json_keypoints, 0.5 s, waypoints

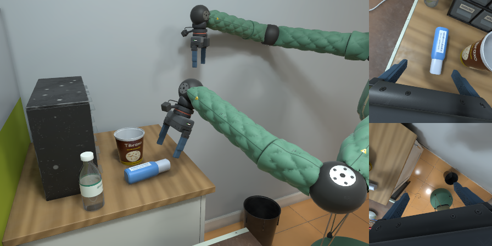R 886 61 329, 0 0 -100, 0 -100 0, 110. L 836 521 105, 26 36 -89, 80 -60 -1, 110. Camera 481 1257 511, 35 -87 -36, -93 -37 0
{"right": {"points": [886.3, 61.2, 449.1, 886.1, 125.9, 328.9, 886.1, -4.1, 329.2]}, "left": {"points": [804.1, 477.3, 212.6, 887.8, 482.0, 104.9, 783.8, 560.0, 105.9]}}

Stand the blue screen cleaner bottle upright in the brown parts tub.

{"right": {"points": [885.5, 60.9, 449.5, 885.5, 125.8, 329.5, 885.5, -4.2, 329.6]}, "left": {"points": [823.8, 465.8, 208.1, 909.1, 474.1, 101.9, 803.4, 549.7, 102.4]}}
